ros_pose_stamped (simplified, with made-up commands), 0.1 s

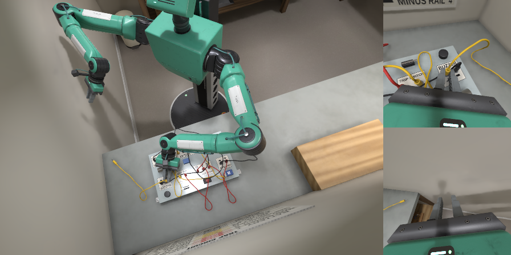R 535 -303 212, 65 -27 -71, -39 -92 0, 22. L 657 251 60, 71 26 -65, 35 -94 0, 11. Base. Camera 650 506 1033, -28 -28 -92, -54 84 -10
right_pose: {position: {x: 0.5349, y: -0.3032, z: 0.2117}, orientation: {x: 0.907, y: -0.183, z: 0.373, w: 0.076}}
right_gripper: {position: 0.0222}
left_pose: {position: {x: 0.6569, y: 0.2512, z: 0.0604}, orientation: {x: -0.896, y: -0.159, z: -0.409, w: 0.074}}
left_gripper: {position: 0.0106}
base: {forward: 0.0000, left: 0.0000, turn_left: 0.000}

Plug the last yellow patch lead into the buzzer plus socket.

right_pose: {position: {x: 0.5354, y: -0.3030, z: 0.2115}, orientation: {x: 0.907, y: -0.183, z: 0.373, w: 0.075}}
left_pose: {position: {x: 0.6575, y: 0.2509, z: 0.0484}, orientation: {x: -0.898, y: -0.159, z: -0.404, w: 0.072}}
left_gripper: {position: 0.0000}
